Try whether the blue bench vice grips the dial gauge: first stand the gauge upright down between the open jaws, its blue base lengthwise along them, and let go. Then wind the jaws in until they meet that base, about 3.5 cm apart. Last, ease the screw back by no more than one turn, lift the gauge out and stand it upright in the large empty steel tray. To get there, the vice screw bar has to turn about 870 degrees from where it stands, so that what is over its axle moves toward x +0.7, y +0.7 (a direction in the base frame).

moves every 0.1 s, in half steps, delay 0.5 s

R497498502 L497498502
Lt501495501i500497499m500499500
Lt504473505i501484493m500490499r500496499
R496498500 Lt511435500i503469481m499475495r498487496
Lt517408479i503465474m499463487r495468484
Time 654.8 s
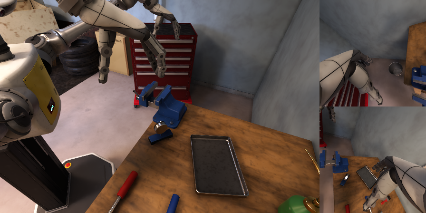C541 R484545331500600500595500531104t509490633i525612635m507613635r489613631e414521255 L509565448500600500405500469104t509510633i525388635m506387635r489387631e428550501

Lt517417465i503475479m498462478r494469482
Lt511450470i501488488m499479486r495474480
Li501495494m499490491r497490491
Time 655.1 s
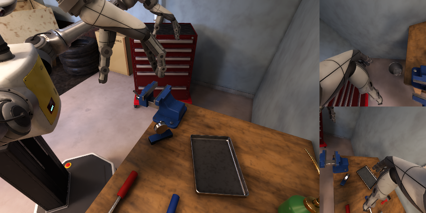C541 R484545331500600500595500531104t509490633i525612635m507613635r489613631e414521255 L509565448500600500405500469104t509509633i525387635m507387635r489387631e428550501

Lt502493493m500498498r499497497
Lt500500499i502506505m500524515r500513511
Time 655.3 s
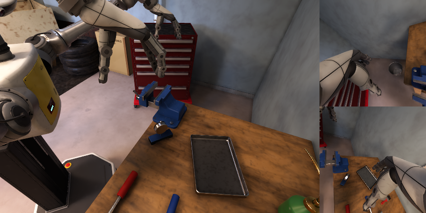C541 R484545331500600500595500531104t509490633i525612635m507613635r489613631e414521255 L509565448500600500405500469092t513481638i526371627m506375634r488381630e428550501

Lt499506500i503514512m500586517r503563522
Lt498513500i502525516m501613475r507605492
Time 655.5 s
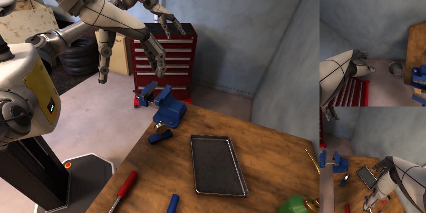C541 R484545331500600500595500531104t509490633i525612635m507613635r489613631e414522255 L509565448500600500405500469060t522431628i528355616m506354626r485362621e428550501

Lt497516502i502518511m501582437r507591446
Lt498513502i501511505r505544436
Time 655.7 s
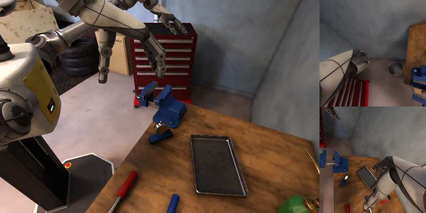C541 R484545331500600500595500531104t509490633i525612635m507613635r489613631e414522255 L509565448500600500405500469039t529399606i528350611m505339615r482346608e428550501

Lt500504498i500503501
Lt500501498i500501499r500499489
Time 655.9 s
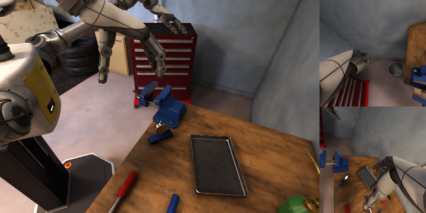C541 R484545331500600500595500531104t509490633i525612635m507613635r489613631e414521255 L509565448500600500405500469033t530397603i529352613m505344619r482350612e428550501

Lt500500499i500499498m500500498r500500497
Rt501503501i500497501m500496500r500496500 L485508507499504491500t500501500m500500498
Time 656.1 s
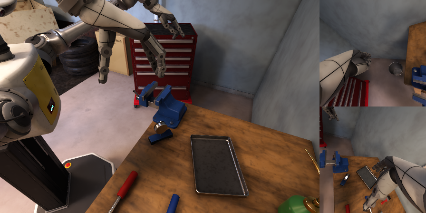C541 R484545331500600500595500531104t509490633i525612635m507613635r489613631e414521255 L509565448500600500405500469000t529403603i531367625m505427628r485416629e428550501

Rt501507501i500493501m500493500r500493500 L468522517498510482500r500500499
Rt502510500i500490500m500490500r500490500 L449540532497514469500t500500499
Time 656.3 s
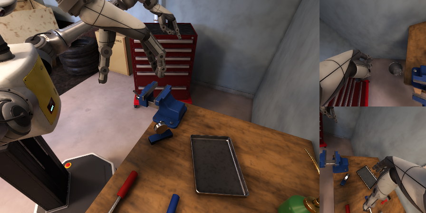C541 R484545331500600500595500531104t509490633i525612635m507613635r489613631e414521255 L509565448500600500405500469000t527413604i531380632m505457576r489460575e428550501

Rt502510500i500490499m500490500r500490500 L433552540496520460500m501500498
Rt501509500i500491499m500489500r500490500 L421560540495524454500
